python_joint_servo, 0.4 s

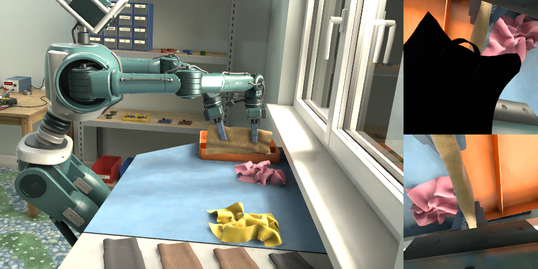R joints 93 11 -98 45 93 -83 -130, 640 -124 836, 11 -2 -99, 27 96 1, 19. L joints 92 0 -95 74 75 -75 61, 531 -96 834, 34 -11 -94, -28 -96 1, 20. Torso joints 266. Base. Camera 147 -1454 1242, 21 94 -28, 98 -20 6
right.servo_j([1.628, 0.193, -1.711, 0.786, 1.626, -1.441, -2.277])
right.gripper.move(0.019)
left.servo_j([1.604, -0.001, -1.657, 1.298, 1.316, -1.304, 1.068])
left.gripper.move(0.020)
torso.move(0.266)
base.move(0.000, 0.000, 0.000)

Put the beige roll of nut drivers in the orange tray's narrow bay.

right.servo_j([1.611, 0.122, -1.704, 0.693, 1.619, -1.440, -2.290])
right.gripper.move(0.009)
left.servo_j([1.599, 0.046, -1.658, 1.329, 1.315, -1.308, 1.054])
left.gripper.move(0.011)
